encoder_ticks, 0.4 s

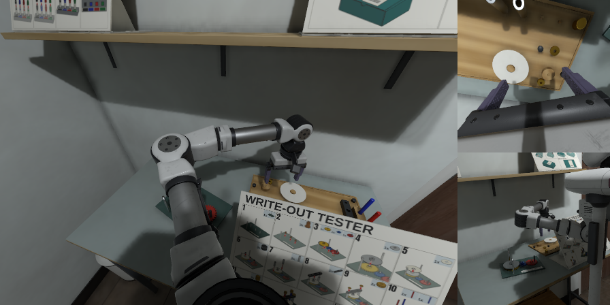R joints -41 101 85 108 78 92 95, 697 -116 1014, 0 0 -100, -29 96 0, 110. Torso joints 671. Base. Camera 255 15 1474, 77 14 -63, 17 -98 0
1585,3193,3014,3279,2940,3091,3133,110,671,0,0,2048

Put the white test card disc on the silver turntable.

1696,3173,3059,3214,2973,3063,3093,110,671,0,0,2048
